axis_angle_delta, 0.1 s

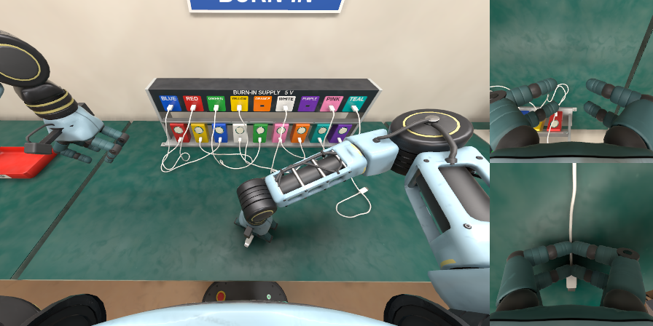R 302 -32 -2, 9 -5 -99, -47 -88 0, 0, tips 19 -5 110, 19 7 110, -19 5 109, -19 -6 109. L 400 346 211, 0 0 -100, -1 100 0, 34, tips 19 25 110, 19 -25 109, -19 -25 109, -19 25 110. Base. Head 0 50. Camera 130 2 517, 64 0 -77, 0 -100 0

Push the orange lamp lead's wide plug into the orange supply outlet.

right position: 0.0 0.0 1.9; thumb: 0.0 0.3 -0.2; index: 0.0 -0.5 -0.4; middle: 0.0 -0.4 -0.3; ring: 0.0 0.4 -0.3
left position: 0.0 0.0 0.0; gripper: 3.4; thumb: 0.0 0.0 0.0; index: 0.0 0.0 0.0; middle: 0.0 0.0 0.0; ring: 0.0 0.0 0.0
base: 0.0 0.0 0.0
head: -0.1 0.0
